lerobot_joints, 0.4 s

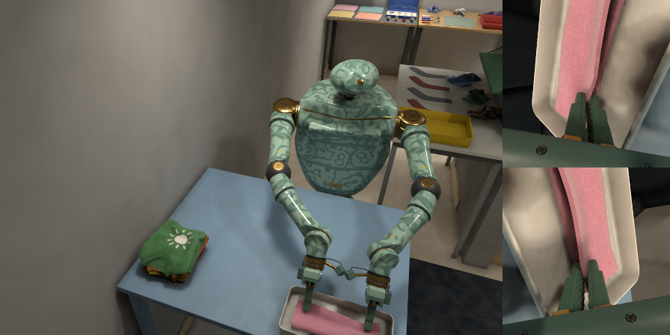R joints 86 0 -92 42 61 -61 -8, 753 -50 34, 66 -3 -75, 74 -10 66, 7. L joints 89 13 -97 46 73 -47 -35, 774 133 32, 65 -8 -75, -75 9 -66, 5. Torso joints 258. Base. Camera 1434 -48 1072, -78 -20 -60, -24 97 -2
{"right_j1.pos": 86.4, "right_j2.pos": 0.2, "right_j3.pos": -92.1, "right_j4.pos": 42.2, "right_j5.pos": 61.2, "right_j6.pos": -61.5, "right_j7.pos": -7.6, "right_grip.pos": 6, "left_j1.pos": 89.0, "left_j2.pos": 12.6, "left_j3.pos": -97.4, "left_j4.pos": 45.8, "left_j5.pos": 72.7, "left_j6.pos": -46.5, "left_j7.pos": -34.6, "left_grip.pos": 4, "t1.pos": 257.6, "forward.pos": 0.0, "left.pos": 0.0, "turn_left.pos": 0.0}

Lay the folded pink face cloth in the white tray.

{"right_j1.pos": 86.3, "right_j2.pos": 0.3, "right_j3.pos": -91.8, "right_j4.pos": 42.3, "right_j5.pos": 62.3, "right_j6.pos": -62.2, "right_j7.pos": -8.2, "right_grip.pos": 6, "left_j1.pos": 89.8, "left_j2.pos": 12.4, "left_j3.pos": -99.6, "left_j4.pos": 45.7, "left_j5.pos": 75.5, "left_j6.pos": -47.2, "left_j7.pos": -34.4, "left_grip.pos": 0, "t1.pos": 257.5, "forward.pos": 0.0, "left.pos": 0.0, "turn_left.pos": 0.0}
